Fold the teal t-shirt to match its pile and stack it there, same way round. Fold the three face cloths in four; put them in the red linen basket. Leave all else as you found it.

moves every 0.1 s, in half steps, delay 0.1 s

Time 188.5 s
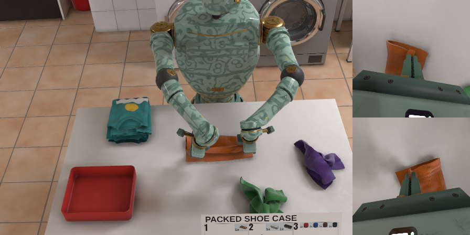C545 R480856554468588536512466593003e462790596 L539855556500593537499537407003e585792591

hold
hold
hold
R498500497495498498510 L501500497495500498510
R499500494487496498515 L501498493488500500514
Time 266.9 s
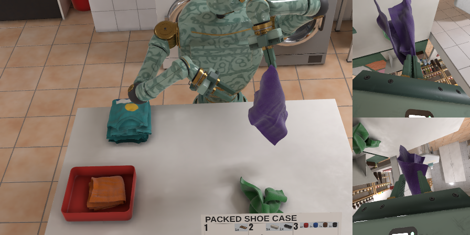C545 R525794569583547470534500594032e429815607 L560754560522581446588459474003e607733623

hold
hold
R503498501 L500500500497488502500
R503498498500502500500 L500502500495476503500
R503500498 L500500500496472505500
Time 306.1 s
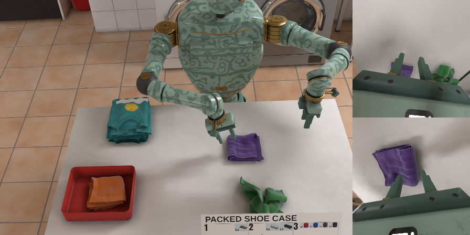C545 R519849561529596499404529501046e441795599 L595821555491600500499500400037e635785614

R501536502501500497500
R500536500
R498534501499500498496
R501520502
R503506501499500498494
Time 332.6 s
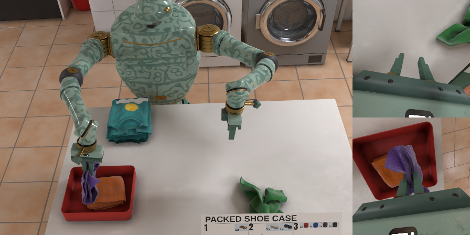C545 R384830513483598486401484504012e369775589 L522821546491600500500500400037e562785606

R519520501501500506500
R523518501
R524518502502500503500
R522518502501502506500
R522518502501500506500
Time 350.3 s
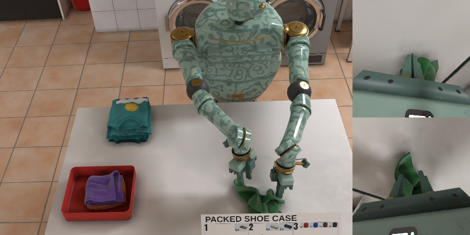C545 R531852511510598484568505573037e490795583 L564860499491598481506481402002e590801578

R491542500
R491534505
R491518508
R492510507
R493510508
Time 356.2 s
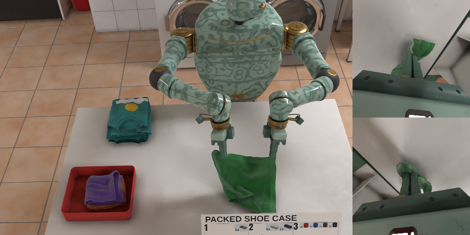C545 R511824522506597475531522592003e456778586 L557822518491596472504472404002e615788579

R473456522499486503500 L483454530501504497500
R473456522499486503500 L482454529
R475456521498488504500 L482454529
R475456521498488504500 L482454529500502500500
R476456523498486504500 L484454528
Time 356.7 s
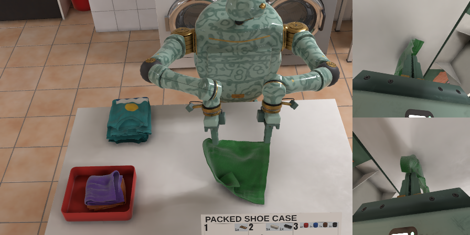C545 R504812528506596474518525595003e448771590 L552809525491596472502472404002e614780579

R478456522499488503500 L485454527502502499500
R481458522502492503500 L487456526
R482458522504494502500 L489458525503500498500
R484458521501494502500 L489458525
R482458522500494500500 L486456524502500499500
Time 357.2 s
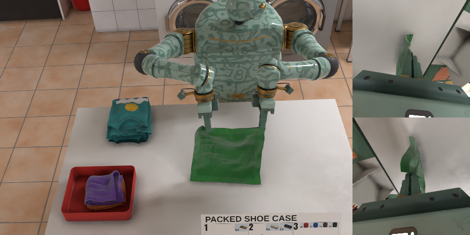C545 R499800534506596474509525596003e443764595 L548797532492596474501474404002e611770581

R482458522501494502500 L488456523502500499500
R482458522501494502500 L488456523503500498500
R484462521501496502500 L489460522
R489476513 L493474516
R496492505500498500500
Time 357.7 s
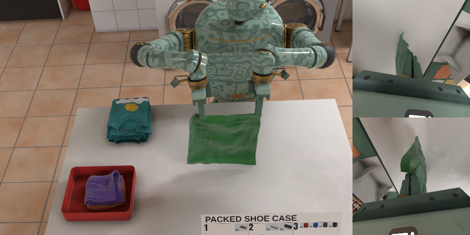C545 R494789539506597475504525597003e440758600 L545786538493597476501476403002e607760583

R500500500
hold
hold
hold
hold
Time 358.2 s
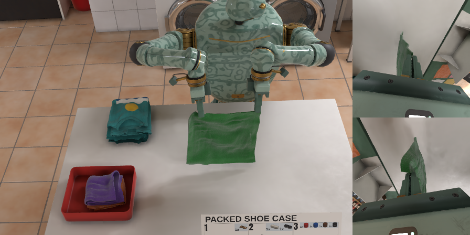C545 R493788539507597475503525597003e440758600 L545785539493597476501476403002e607760584

hold
hold
hold
hold
hold
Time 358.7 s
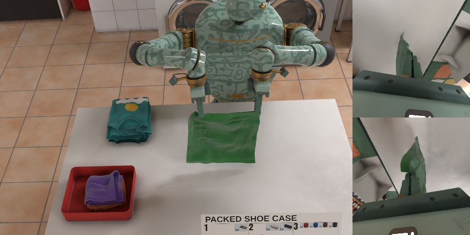C545 R493788539507597475503525597003e440758600 L545785539493597476501476403002e607760584

hold
hold
hold
hold
hold
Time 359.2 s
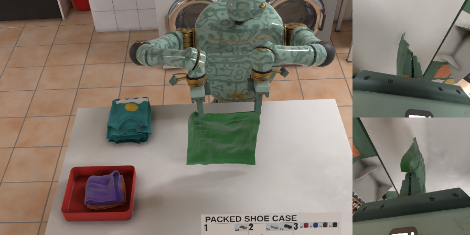C545 R493788539507597475503525597003e440758600 L545785539493597476501476403002e607760584

hold
hold
hold
hold
hold
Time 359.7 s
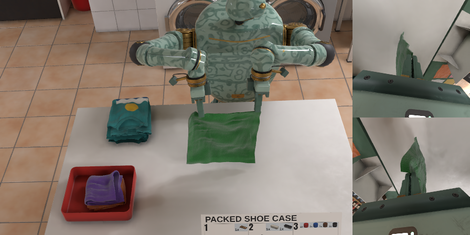C545 R493788539507597475503525597003e440758600 L545785539493597476501476403002e607760584

hold
hold
hold
hold
hold
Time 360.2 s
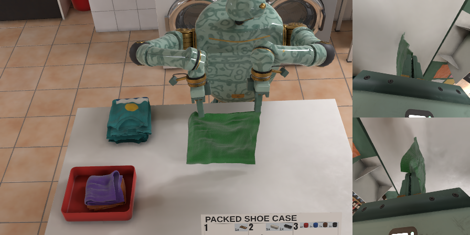C545 R493788539507597475503525597003e440758600 L545785539493597476501476403002e607760584

hold
hold
hold
hold
hold
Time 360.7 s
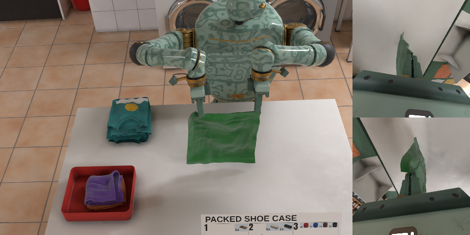C545 R493788539507597475503525597003e440758600 L545785539493597476501476403002e607760584

hold
hold
hold
hold
hold
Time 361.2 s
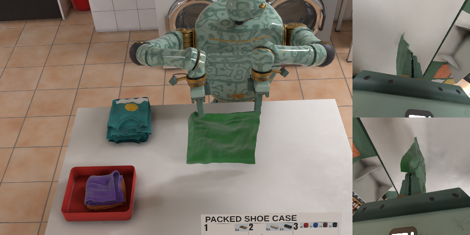C545 R493788539507597475503525597003e440758600 L545785539493597476501476403002e607760584

hold
hold
R499502482 L503502480
R495506464498500501500 L503508461497502499500
R495510455497502502500 L503510452496502500500
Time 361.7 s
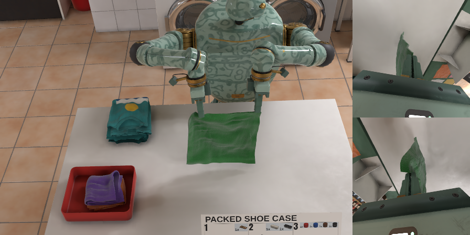C545 R493788538507597475503525597003e440758600 L545785537493597476501476403002e606760583

R496510456496502500500 L503510452496502500500
R497508458496502500500 L504506454496502500500
R495508464 L503508461496500500500
R499512489 L502512487496500500500
R499514519498500501500 L503514517497500499500
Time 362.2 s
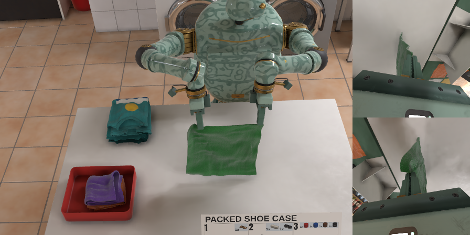C545 R492791526506596473504527596003e446760596 L545788525493596474499474404002e600765581

R498514533 L504516532499500498500
R498516533499500503500 L501516534
R499518531 L502518531501500497500
R497518531 L503518533
R497520536501500502500 L502520536
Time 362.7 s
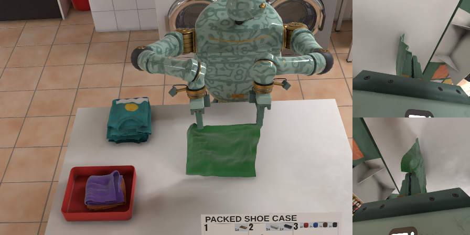C545 R492796532505596472504528596003e440762598 L546793531494596472499472404002e607767581

R499522539 L501522538501500497500
R499522539 L502524540
R499522539501500502500 L502524540
R499522539 L502524540
R499524539499500503500 L503524537501500497500
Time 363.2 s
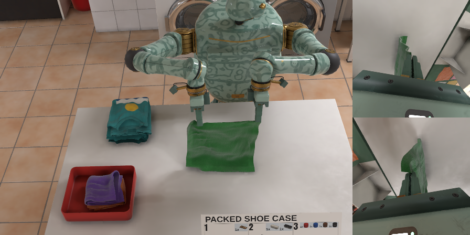C545 R492802542504596472504528596003e434765601 L546799541495596472499472404002e613768581

R498526538500500504500 L501524538
R499526535 L500526537502502496500
R499526535 L502528536
R499528535499498503500 L502528536501500497500
R499528535500498504500 L502528536500500496500
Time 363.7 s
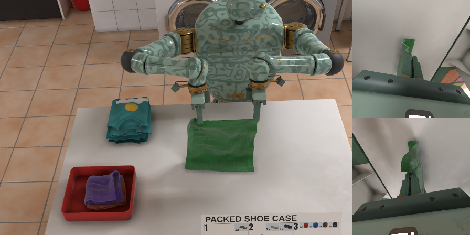C545 R492809552502596472504528596003e429769603 L546807551496596472498472404002e617769582

R499526535 L502526536
R499528535502500503500 L501528534501500497500
R499528535 L501528534
R499528535 L501528534501500497500
R499528535501500502500 L502528536502500499500
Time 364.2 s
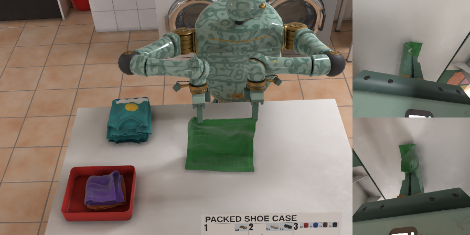C545 R492818563500596472503528596003e425773605 L546815561498596472497472404002e618771582

R498528533503500501500 L501528534e501514497
R500528532503500501500 L503526533503500498500e502516496
R500528532503500501500 L503528533503500498500
R498528533503500501500 L501528534
R498528533503500501500 L501528534503500501500
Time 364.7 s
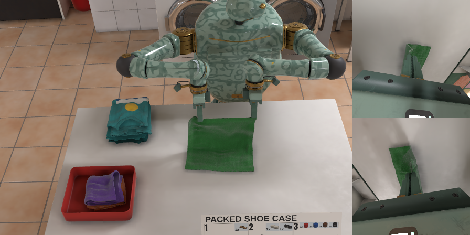C545 R492825571500597474503526596003e423776606 L546823569499597474497474403002e619774581

R499526531503500501500 L502526531504500500500
R499516519 L502516520
hold
R498500501501500502500
hold
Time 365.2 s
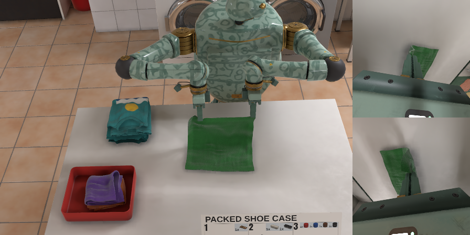C545 R492831577500597476503524597003e422779607 L547828575499597476497476403002e619776581

hold
hold
R497496490505502502500 L498496488504502500500
R495494480512502500500 L494496473509504500500
R495494475513502499500 L493496467512504498500
R493494476513502499500 L494494469512502498500
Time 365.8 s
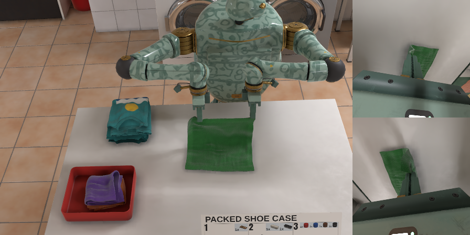C545 R492830575500598480504520598003e423779606 L546828573499598479496479402002e619777581

R494492478514502501500 L494492469512502500500
R494494478514504501500 L494496469512504500500
R492504474514504501500 L494504469509504500500
R492514474513502499500 L491512468507502501500
R492516474513502499500 L492516470508502502500
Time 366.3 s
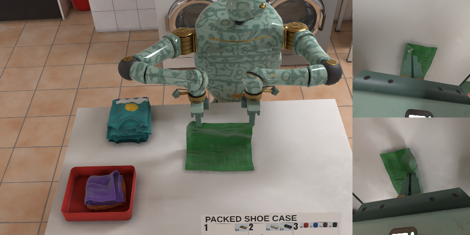C545 R490830568500600493507507600003e425779604 L544828564499600491493491401002e616780579

R492516474513502499500 L494518469508502502500
R493516476513502499500 L494518469510502501500
R492516474512502500500 L492516470510502501500
R493514476512500500500 L491516473507502501500
R497508486507500501500 L496510484
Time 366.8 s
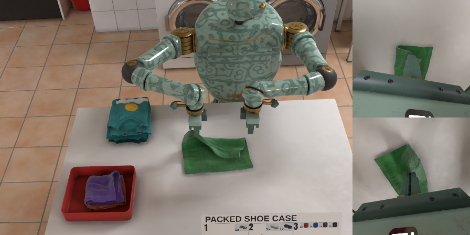C545 R488835561501600506509494599003e429781600 L542833556498600500491500400000e612785578

hold
hold
L501498502500500500500
hold
L500500500500500500510
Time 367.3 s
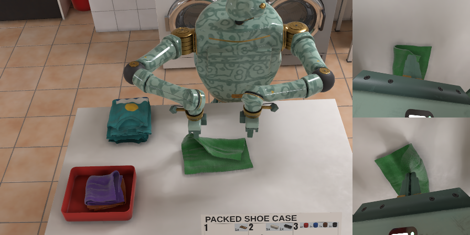C545 R487836559500600509509491599003e430781599 L542834554498600502491502400000e610786578

L492508498
L483522491500498500519
L478530485502498499500
L477530483501498497510
L475530484
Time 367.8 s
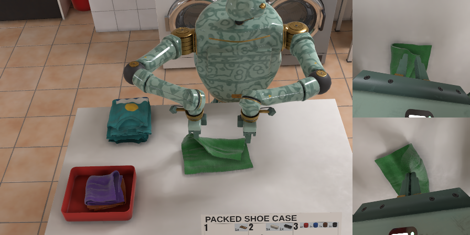C545 R487836559500600509509491599003e430781599 L539839552499600503492503400019e606789577

L475530484500498500510
L478530485500498500500
L478528485
L483520491500498500500
hold
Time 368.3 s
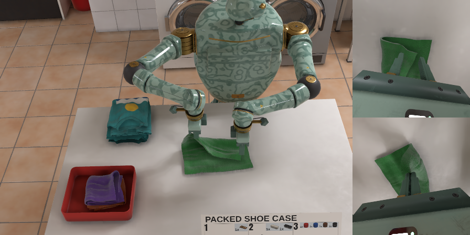C545 R487836559500600509509491599003e430781599 L532847547500600503493503400039e597795577

hold
L497510499498504501500
L493520499498506501500
L491524500500506500500
L493524499499506498500
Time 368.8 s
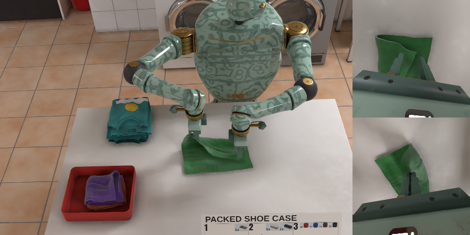C545 R487836559500600509509491599003e430781599 L530851547500600503491503400039e594798578

L493524499497506499500
L491524500498506501497
L493524499
L493522499500504500500
L496512500500504500500
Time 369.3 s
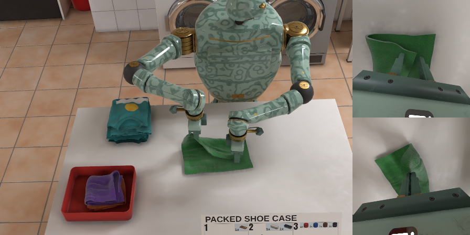C545 R487836559500600509509491599003e430781599 L529858546500600503487503401036e592802578

hold
hold
hold
hold
L502500503500500500496
L500502504500500500490
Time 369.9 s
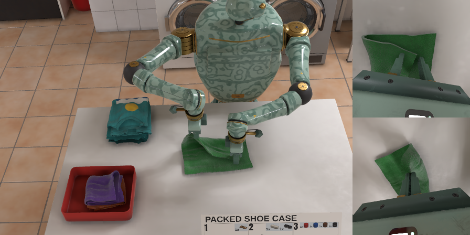C545 R487836559500600509509491599003e430781599 L528859546500600503485503401033e591803579

L500502504498500501496
L500500504498500501490
L501500506500500500497
L501500506
L501502506
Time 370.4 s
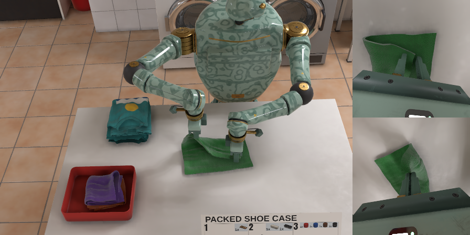C545 R487836559500600509509491599003e430781599 L528859547500600503485503401025e592803579

L501502506500500500494
hold
L500500504500500500490
L501500506500500500494
L501502506500500500497
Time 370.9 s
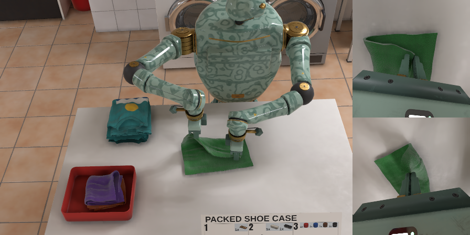C545 R487836559500600509509491599003e430781599 L528859549500600503485503401012e593803578

L501502506
hold
L503502505500500500497
L501502506
L503504505
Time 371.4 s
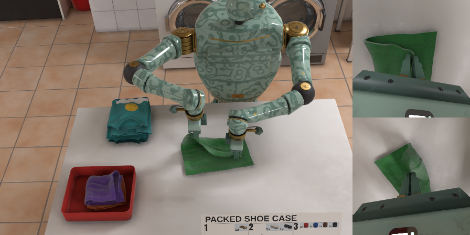C545 R487836559500600509509491599003e430781599 L528859549500600502485502401007e594803578

R500500500 L503504505
L503504505499500498497
hold
L500506500502500499504
L500504500502500499495
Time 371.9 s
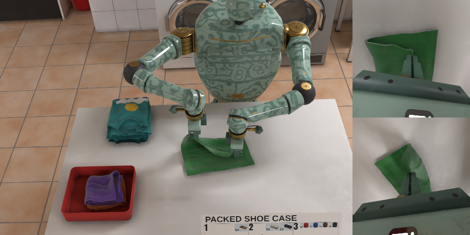C545 R487836559500600509509491599003e430781599 L529859550500600502485502401004e595802578

L501502502
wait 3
L501502502
hold
hold
L502492503
L504482507
